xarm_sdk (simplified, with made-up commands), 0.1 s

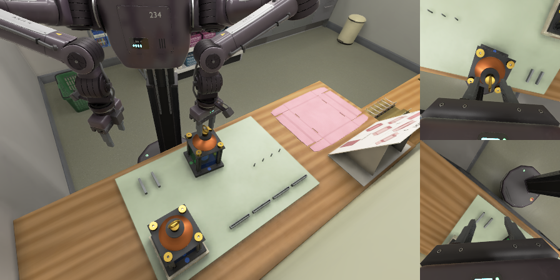R 390 -124 237, 0 0 -100, -94 33 0, 65. L 365 184 222, -1 0 -100, 59 -81 0, 46. Base. Camera 888 112 818, -62 11 -78, 10 99 6
right.set_servo_cartesian([390.1, -123.6, 236.9, -179.9, 0.1, -109.4])
right.set_gripper_position(501)
left.set_servo_cartesian([364.8, 183.8, 221.7, -180.0, 0.4, 36.3])
left.set_gripper_position(354)
base.move(0.0, 0.0, 0.0)

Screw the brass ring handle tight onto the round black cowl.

right.set_servo_cartesian([390.3, -123.8, 236.8, -179.9, 0.2, -109.4])
left.set_servo_cartesian([365.3, 183.4, 221.0, -180.0, 0.5, 37.8])
left.set_gripper_position(367)
base.move(0.0, -0.1, 0.0)
